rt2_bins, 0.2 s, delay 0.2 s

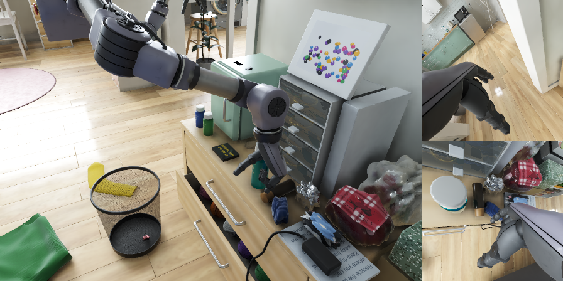R 289 -699 539, -48 24 -84, 63 -57 -52, 57, tips 15 -3 125, 25 95 126, 5 43 74, -11 40 66, -27 38 59. L 575 239 796, 0 0 -100, -100 0 0, 96, tips 15 12 123, 26 -105 124, 5 -106 125, -16 -106 122, -40 -102 103. Base. Camera -79 -1146 1043, 40 73 -55, 88 -48 0

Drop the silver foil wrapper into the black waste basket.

0 148 116 130 126 100 133 103 128 128 128 128 128 128 128 128 128 128 128 128 128 128 128 128 128 128 128 128 128 0 128 128 128 128 128 128 128 128 128 128 128 128 128 128 128 128 128 128
